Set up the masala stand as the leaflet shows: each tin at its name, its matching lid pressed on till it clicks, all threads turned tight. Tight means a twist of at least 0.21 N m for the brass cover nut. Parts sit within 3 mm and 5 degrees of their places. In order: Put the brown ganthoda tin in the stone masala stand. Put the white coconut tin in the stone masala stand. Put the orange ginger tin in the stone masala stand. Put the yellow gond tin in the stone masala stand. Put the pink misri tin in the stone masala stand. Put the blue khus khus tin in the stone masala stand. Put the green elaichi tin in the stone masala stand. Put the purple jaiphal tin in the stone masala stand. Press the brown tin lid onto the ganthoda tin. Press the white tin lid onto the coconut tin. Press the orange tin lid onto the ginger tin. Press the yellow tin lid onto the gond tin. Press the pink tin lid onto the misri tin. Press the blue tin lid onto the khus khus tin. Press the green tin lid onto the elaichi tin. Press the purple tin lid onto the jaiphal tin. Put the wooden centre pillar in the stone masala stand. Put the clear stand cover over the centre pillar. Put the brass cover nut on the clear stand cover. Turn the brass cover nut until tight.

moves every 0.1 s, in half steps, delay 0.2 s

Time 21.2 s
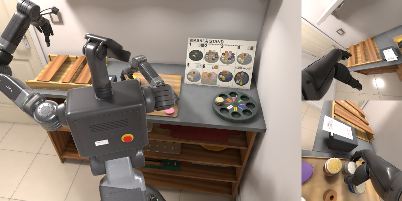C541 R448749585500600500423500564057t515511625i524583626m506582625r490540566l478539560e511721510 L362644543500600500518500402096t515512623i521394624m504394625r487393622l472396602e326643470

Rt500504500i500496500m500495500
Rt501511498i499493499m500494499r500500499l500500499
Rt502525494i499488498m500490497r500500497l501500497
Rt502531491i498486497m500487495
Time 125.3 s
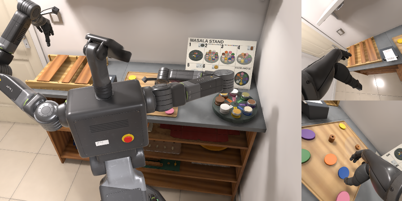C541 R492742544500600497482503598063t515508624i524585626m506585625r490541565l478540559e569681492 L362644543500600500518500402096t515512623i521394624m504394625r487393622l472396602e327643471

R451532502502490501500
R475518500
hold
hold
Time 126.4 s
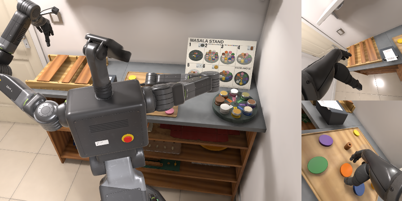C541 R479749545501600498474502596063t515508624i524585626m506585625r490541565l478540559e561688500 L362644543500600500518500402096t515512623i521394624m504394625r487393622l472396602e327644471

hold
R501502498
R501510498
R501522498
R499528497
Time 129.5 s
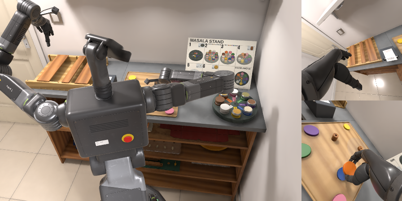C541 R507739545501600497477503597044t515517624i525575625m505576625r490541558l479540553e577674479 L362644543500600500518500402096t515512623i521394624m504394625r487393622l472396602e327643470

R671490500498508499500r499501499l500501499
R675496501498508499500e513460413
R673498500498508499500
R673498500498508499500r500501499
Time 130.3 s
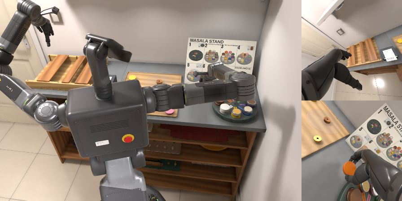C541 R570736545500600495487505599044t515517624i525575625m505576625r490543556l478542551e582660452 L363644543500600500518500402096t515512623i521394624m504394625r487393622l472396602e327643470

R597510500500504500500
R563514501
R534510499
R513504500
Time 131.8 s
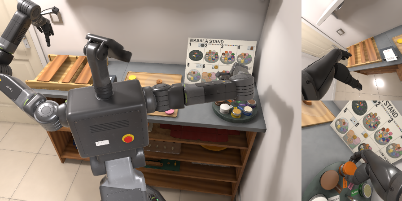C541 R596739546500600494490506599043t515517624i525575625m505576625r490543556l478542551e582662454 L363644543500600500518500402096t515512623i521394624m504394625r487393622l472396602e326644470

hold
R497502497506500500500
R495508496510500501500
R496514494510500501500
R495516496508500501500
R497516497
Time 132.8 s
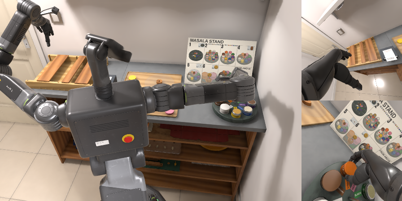C541 R595743545500600502490498600043t515517624i525575625m505576624r490543556l478542551e582662453 L362644542500600500518500402096t515512623i521394624m504394625r487393622l472396602e326643470

R499530497
R500520500
hold
R498510499
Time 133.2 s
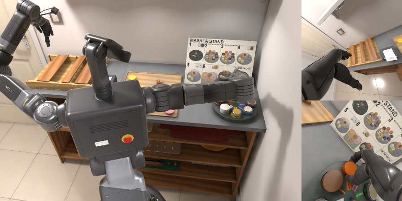C541 R595745545500600502491498600043t513517624i524574625m506576625r490543556l478542551e582663454 L362644542500600500518500402096t515512623i521394624m504394625r487393622l472396602e327643470

R498498499
R500490500
R498484499
R498482499
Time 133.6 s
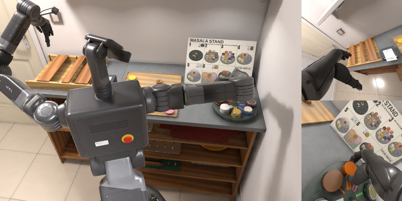C541 R595744545500600501490499600043t513517624i524574625m506576625r490543556l478542551e582663454 L362644542500600500518500402096t515512623i521394624m504394625r487393622l472396602e327644470

hold
hold
hold
hold
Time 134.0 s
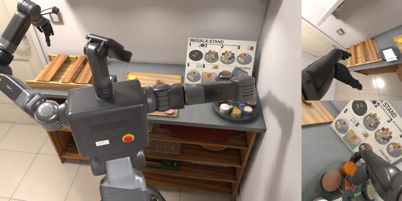C541 R595743545500600501490499600043t513517624i524575625m506576625r490543556l478542551e582662453 L362644543500600500518500402096t515512623i521394624m504394625r487393622l472396602e326644470

R498504499t503522495i499489498m500489497
R498508499t501500500i500500501m500499500
R496510499t500499500i500501500m500501500
R496506499t499499500i499501500m500501500
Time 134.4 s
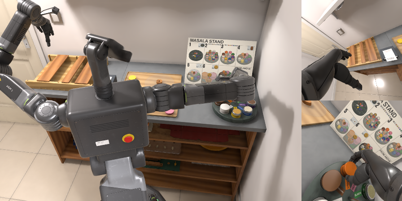C541 R596743545500600501490499600044t513516624i525575625m506577625r490543556l478542551e582662453 L363644543500600500518500402096t515512623i521394624m504394625r487393622l472396602e326644470

Rt499499500i499502500m500502500
R498498499t500498500i500502500m500502500
R498492499t501492500i500509500m500508500r500500503l500499502
R497484501i500509500m500509500r500499504l501497503e501504492
R492468504t501496500i500505500m500505500r500498507l501498505
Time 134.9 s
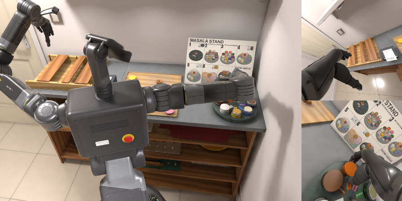C541 R595745545500600501490499600050t513513624i524578626m506580625r490543556l478542551e582662454 L362644543500600500518500402096t515512623i521394624m504394625r487393622l472396602e326644470

R480458508t501500500m501500500
R451462519500498500500m500498500r500500503l500500502
R421476532498498499500t501501500r500500502l500500502
R386488550498496499500r500500502
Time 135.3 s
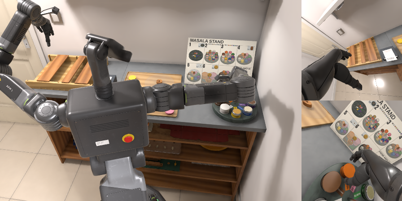C541 R593739546500600501490499600064t514507624i524586626m506586625r490541563l479539557e582662452 L363644543500600500518500402096t515512623i521394624m504394625r487393622l472396602e326643470

R363494561498496499500l500500502
R350498567500494500500r500500502
R348498568500494500500
R348498566500494500500l501500501
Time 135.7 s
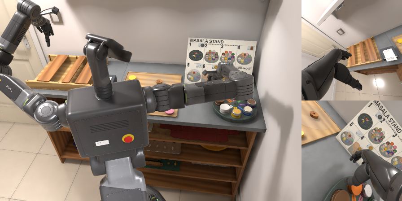C541 R575737554500600500488500599063t515508624i524585626m506585625r490541565l478539558e582662457 L362644542500600500518500402096t515512623i521394624m504394625r487393622l472396602e326643470

R348498566500496500500
R346498568500496500500
R346498566498496499500
R346496566498494499500e443540611
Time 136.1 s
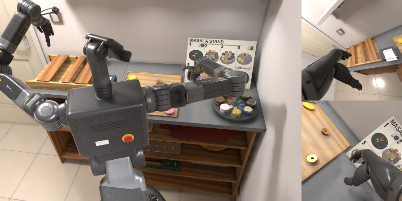C541 R543737568500600500484500599062t515508624i524585626m506585625r490541566l479539560e577672477 L363644543500600500518500402096t515512623i521394624m504394625r487393622l472396602e327643470

R348496566500494500500e433534610
R346496566500494500500e420530610
R346498566500494500500e405530609
R349496564
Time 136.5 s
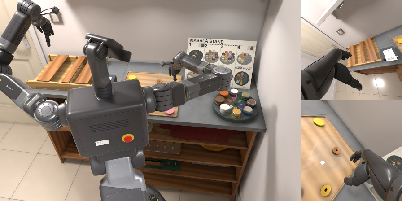C541 R514737581500600499480501598062t515508624i524585626m506585625r490541566l479539560e565679499 L362644543500600500518500402096t515512623i521394624m504394625r487393622l472396602e327644471

R349498564500494500500
R350504563
R354512562501494498500
R364530557
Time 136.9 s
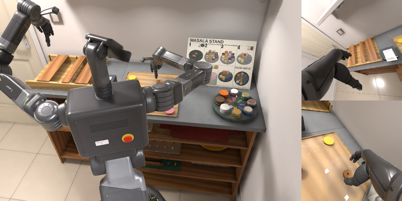C541 R485737594500600497477503597062t515508624i524585626m506585625r490541566l479539560e543684517 L362644543500600500518500402096t515512623i521394624m504394625r487393622l472396602e327643470

R379544551500496500500e369518544
R409550538502496501500
R435544529
R465532516
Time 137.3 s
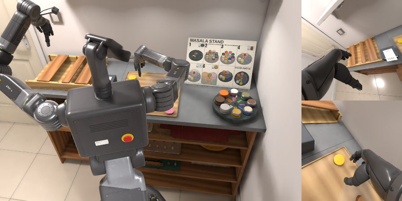C541 R460744605501600496474504597062t515508624i524585626m506585625r490541566l479539560e518687526 L362644543500600500518500402096t515512623i521394624m504394625r487393622l472396602e326643470

R485518507
R497504501
hold
hold
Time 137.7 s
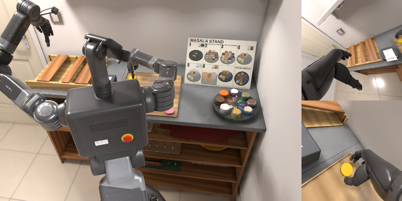C541 R452749608501600497473503596062t515508624i524585626m506585625r490541566l479539560e511690527 L362644543500600500518500402096t515512623i521394624m504394625r487393622l472396602e326643470

hold
hold
R503498499
R505498498
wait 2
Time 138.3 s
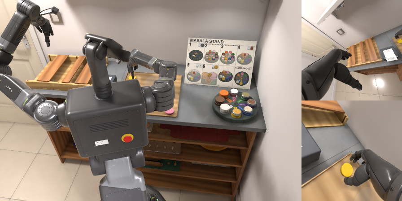C541 R453749608501600498473502596062t515508624i524585626m506585625r490541566l479539560e511690527 L362644543500600500518500402096t515512623i521394624m504394625r487393622l472396602e326643470

hold
R503502499
R500508500
R500520500
R500528500
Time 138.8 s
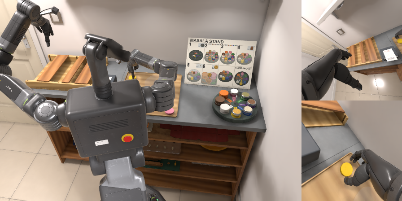C541 R453750608501600498473502596062t515508624i524585626m506585625r490541566l479539560e512690527 L362644543500600500518500402096t515512623i521394624m504394625r487393622l472396602e326643470

R501526498
R501518496
hold
hold
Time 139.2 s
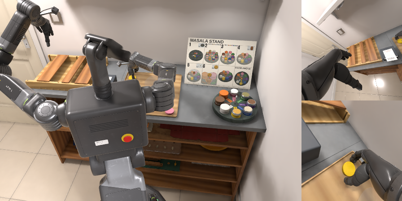C541 R453755608501600498473502596062t515508624i524585626m506585625r490541566l479539560e510692526 L362644543500600500518500402096t515512623i521394624m504394625r487393622l472396602e326643470

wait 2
Rt500503500i500498500m500497500
Rt500505500i500496500m500495500
Rt500505500i500496500
Rt500505500i500495500m500495500
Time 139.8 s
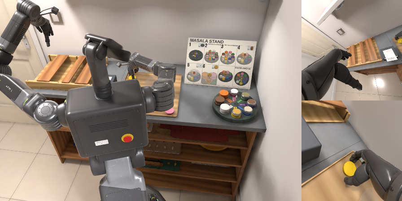C541 R453755608501600498473502596060t515509624i524584626m506584625r490541566l479539560e510693526 L362644543500600500518500402096t515512623i521394624m504394625r487393622l472396602e326643470

Rt500504500i499495500m500495500
Rt500504500i499495500m500495500
Rt500499500i500495500m501500500
Ri500495500m500501500
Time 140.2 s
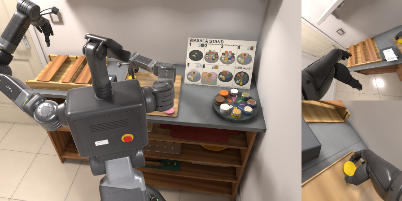C541 R453755608501600498473502596050t515514624i524580626m506579625r490541566l479539560e510693526 L362644543500600500518500402096t515512623i521394624m504394625r487393622l472396602e326643470

Rt501515498i499493499m500493498r500500498l500500499
R501500498t502533493i498487498m499484496r500500497l500500497
R503498499t504544486i498480495m499479493r500500497
R506494494t504542486i498479495r500500497l501500497
R517484489t504542485i498477494m500478493r500500497
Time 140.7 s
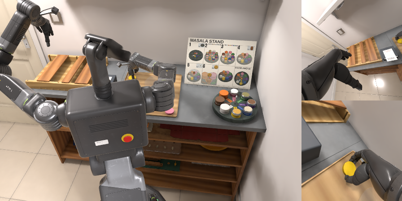C541 R453755608501600498473502596046t515516624i524577626m506577625r490541565l479539558e510693526 L362644543500600500518500402096t515512623i521394624m504394625r487393622l472396602e326643470

R539460473r500500497l501501498
R568434456r500500497l500501498
R601416433500502500500e635460470
R621416419t503542485r500501497l500500498e645456454
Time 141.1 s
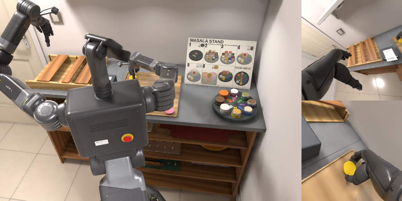C541 R455753606501600498473502596045t516517624i524577625m505576625r490541561l479539555e515692526 L362644543500600500518500402096t515512623i521394624m504394625r487393622l472396602e326643470

R633434408497502501500e647460434
R636458407496502501500r500501498l500501498e638470418
R638478406e627472406
R636490405496502499500r499501498
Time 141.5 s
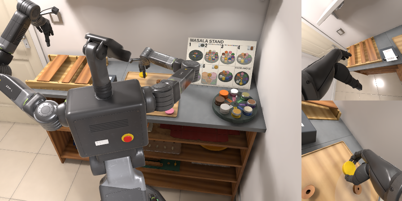C541 R476738593501600499474501597045t515517624i524577625m505576625r490541558l479540553e542684517 L362644543500600500518500402096t515512623i521394624m504394625r487393622l472396602e326643470

R636496407
R636498405498502499500
R636498405
R634498404497502501500
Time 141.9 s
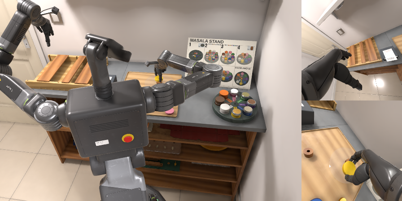C541 R506736573501600497476503597045t515517624i524577625m505576625r490542556l478541551e570677492 L362644543500600500518500402096t515512623i521394624m504394625r487393622l472396602e327644470

R634498406
R633498408498502499500
R636498407498502499500
R635498409498504499500e512442377
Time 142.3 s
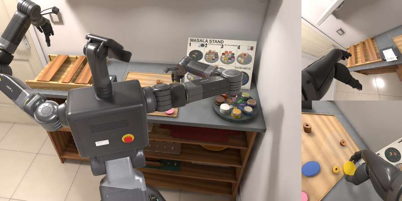C541 R528736557501600497477503597045t515517624i524577625m505576625r490542556l478541551e579670473 L363644543500600500518500402096t515512623i521394624m504394625r487393622l472396602e327644471

R635498409e502446382
R635498409498502499500e494456394
R636498407498502499500e488466405
R633498408498502499500e486486411
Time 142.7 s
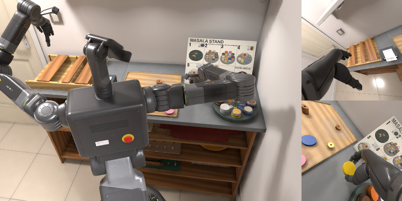C541 R558736538501600496479504598045t515517624i524577625m505576625r490542556l478541551e582656444 L363644543500600500518500402096t515512623i521394624m504394625r487393622l472396602e327644470

R630498409498502499500e486506417
R630498411e487522428
R619500418e487530439
R605504428498500499500
